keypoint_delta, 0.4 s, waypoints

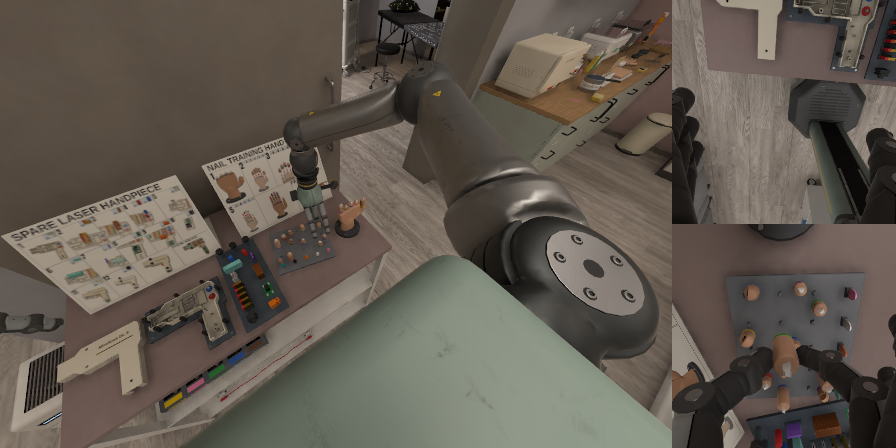R -82 611 493, 1 100 -3, 41 -4 -91, 14, tips 0 -16 145, 23 83 143, 0 16 146, -23 83 143. L -490 356 37, 0 100 0, 82 0 57, 126, tips 0 76 145, 23 -74 147, 0 -74 147, -23 -74 147. Base. Head -35 53. Camera 747, 0 80 60, 100 0 0

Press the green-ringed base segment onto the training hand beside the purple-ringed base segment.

R564438522507500485500501512t500508497i500497502m500488496r500497502 L500501500501499500501499500 B500500500
